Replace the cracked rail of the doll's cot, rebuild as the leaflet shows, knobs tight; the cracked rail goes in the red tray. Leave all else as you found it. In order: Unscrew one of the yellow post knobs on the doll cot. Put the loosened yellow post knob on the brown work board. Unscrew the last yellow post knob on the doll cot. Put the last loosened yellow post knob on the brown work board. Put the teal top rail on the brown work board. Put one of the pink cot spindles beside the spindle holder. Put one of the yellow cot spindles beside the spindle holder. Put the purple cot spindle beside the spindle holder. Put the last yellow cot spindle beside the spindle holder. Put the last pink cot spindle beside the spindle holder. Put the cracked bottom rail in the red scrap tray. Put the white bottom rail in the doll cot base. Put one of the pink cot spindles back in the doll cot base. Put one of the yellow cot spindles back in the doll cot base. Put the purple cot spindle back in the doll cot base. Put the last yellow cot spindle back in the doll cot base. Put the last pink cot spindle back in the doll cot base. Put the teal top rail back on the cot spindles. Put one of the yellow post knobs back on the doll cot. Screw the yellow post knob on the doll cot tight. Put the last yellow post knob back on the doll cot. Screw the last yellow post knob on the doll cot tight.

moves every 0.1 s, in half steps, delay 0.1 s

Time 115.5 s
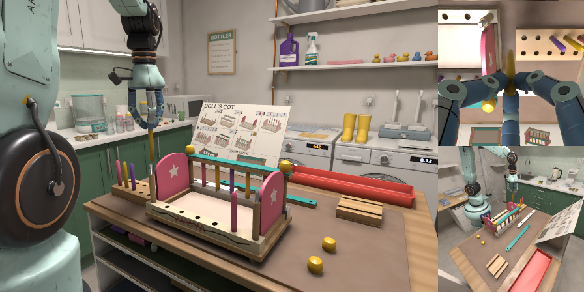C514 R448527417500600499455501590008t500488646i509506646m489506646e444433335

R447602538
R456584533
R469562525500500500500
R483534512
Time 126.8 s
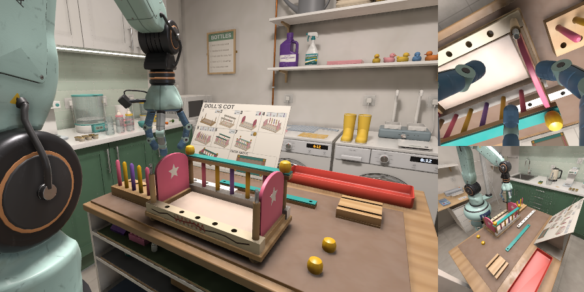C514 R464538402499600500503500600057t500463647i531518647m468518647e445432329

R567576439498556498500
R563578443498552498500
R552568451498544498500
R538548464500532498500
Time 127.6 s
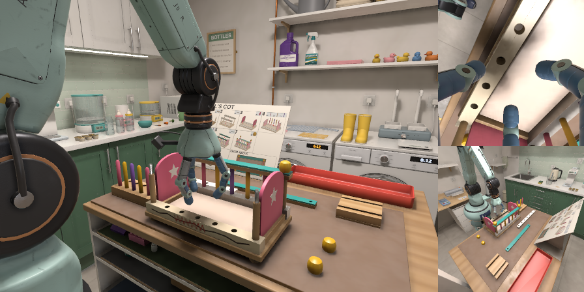C514 R483559383499600500555501583057t500463647i531518647m468518647e451434334

hold
hold
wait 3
R500526498
R502550496
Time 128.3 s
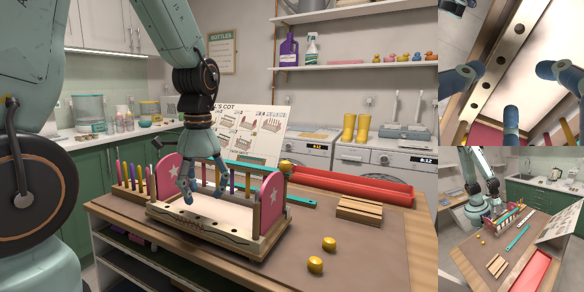C514 R483559383500600500555500583057t500463647i531518647m468518647e451434334

R502552498498502500500
R502542500
R500536498
R500530498
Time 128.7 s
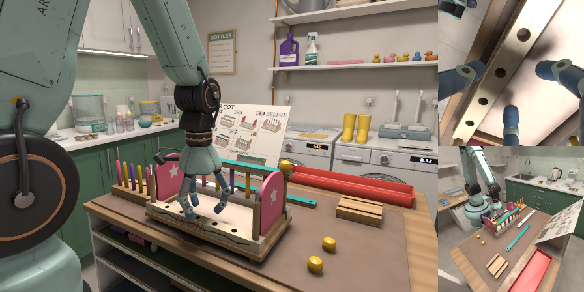C514 R484569383500600499556501583057t500463647i531518647m468518647e456437341

R500518500
hold
hold
Rt500505500i495497500m504498500
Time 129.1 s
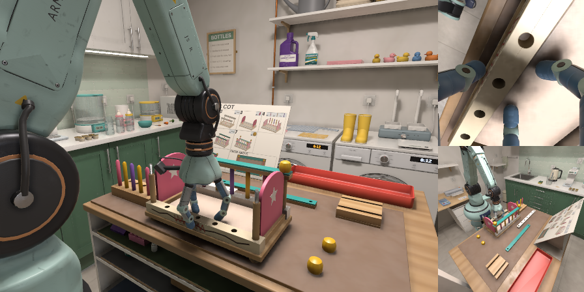C514 R484574383500600499556501583057t500463647i531518647m468518647e458438344

hold
Rt500505500i495497500m504498500
Rt500501500i495497500m504498500
Rt500499500i495497500m504497500
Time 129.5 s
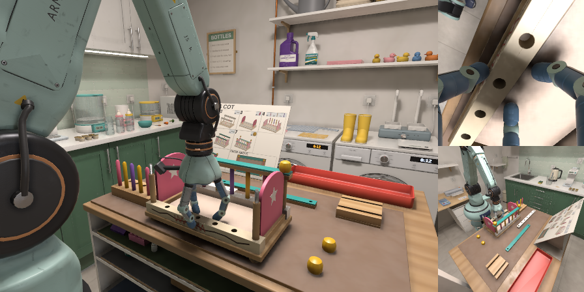C514 R484573383500600499556501583048t500467647i527515647m472516647e458438344

Rt500499500i495497500m504497500
Ri495497500m504497500
Ri495497500m504498500
Ri495497500m504498500
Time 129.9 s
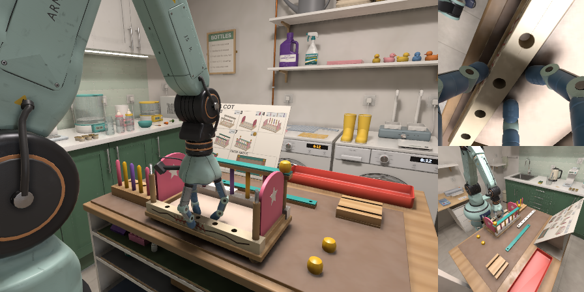C514 R484573383500600499556501583041t500466647i521512647m476513647e458438344

Ri495497500m504498500
Ri495497500m504498500
Ri495497500m504498500
Ri495497500m504498500
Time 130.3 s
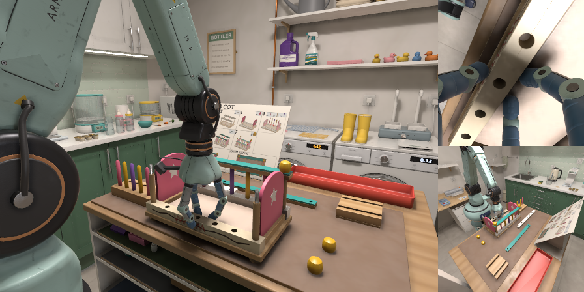C514 R484573383500600499556501583033t500466647i515509647m481511647e458438344

Ri495497500m504498500
Ri494497499m504497500
Ri499499499m504497500
Rm505497500
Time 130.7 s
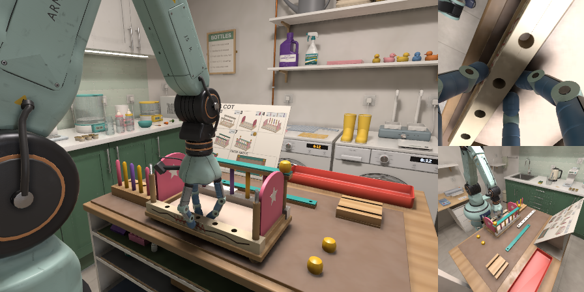C514 R484573383500600499556501583026t500466647i510506647m485508647e458438344

Rm505498500
Rm505497500
Rm505497500
Rm505496499
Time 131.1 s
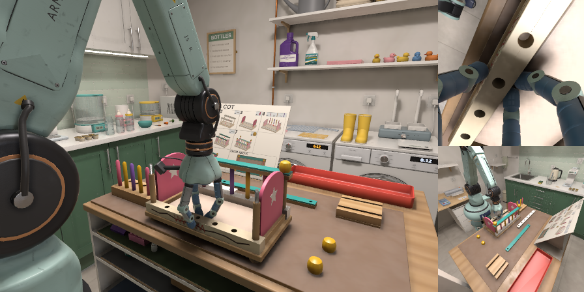C514 R484573383500600499556501583023t500466647i510506647m490506647e458438344

Rt500507498i493495496m509494495
Rt500522492i476486483m524485480
Rt500535483i465480466m534478463
Rt500538480i464479461m536477458
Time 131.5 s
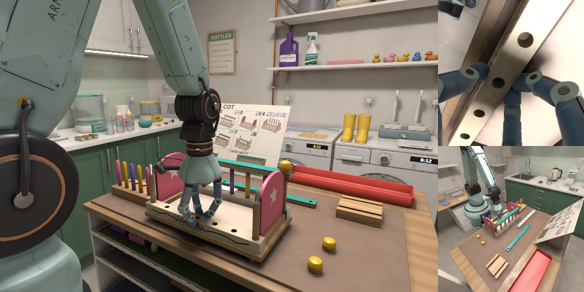C514 R484574383500600499556501583015t500468646i507505645m496504646e458438344

Rm536477458
hold
R500498500i465478462
R500496500
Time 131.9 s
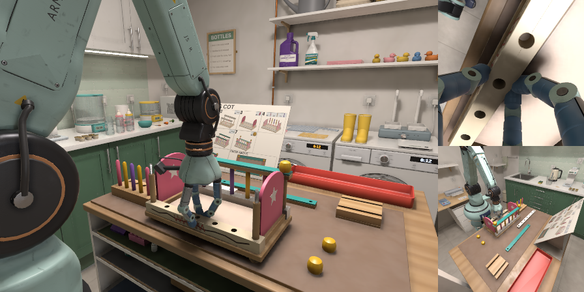C514 R484574383500600499556501583013t500469646i506505644m496505645e458438344

hold
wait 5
R498498500
R498496498
hold
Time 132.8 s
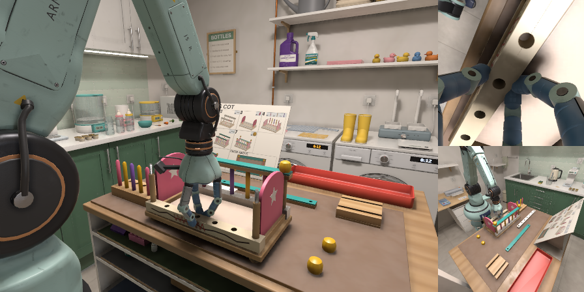C514 R484573383500600499556501583013t500469646i505505644m496505645e458438344

R500496500
R500496500
R500496500
R500496500
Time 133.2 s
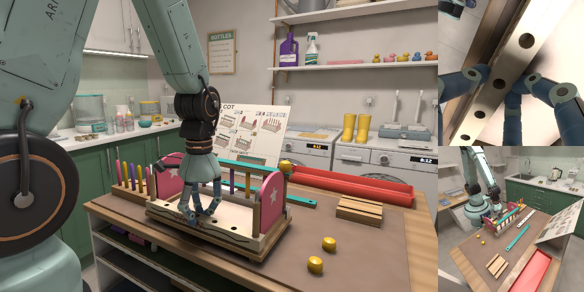C514 R484572383500600499556501583013t500469646i506505644m496505645e458438343

R500496500
R500496500
R500496500
R500496500
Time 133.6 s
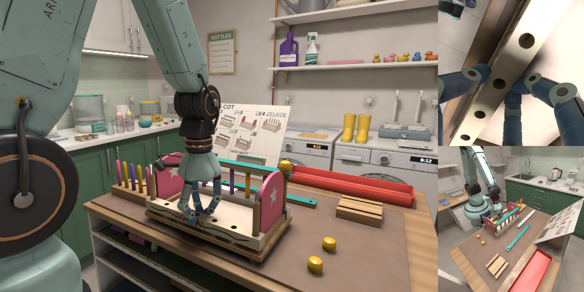C514 R484572383500600499556501583013t500469646i506505644m496505645e457438343

R500496500
R500496500
R498494500
R498494500
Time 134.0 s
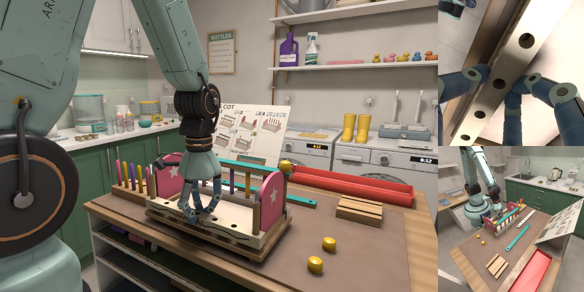C514 R484571383500600499556501583013t500469646i506505644m496505645e457437342

R500494500
R500494500
R500494500
R500494500
